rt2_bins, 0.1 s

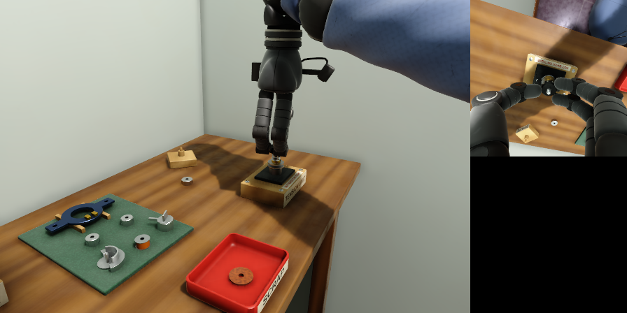R 790 -68 83, 1 0 -100, -80 60 -1, 19, tips 0 -23 159, 15 19 160, -15 17 160. Base. Camera 287 188 289, 88 -31 -37, -33 -94 1

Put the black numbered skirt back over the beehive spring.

0 128 128 130 128 128 130 212 128 127 128 128 129 128 128 129 128 128 128 128
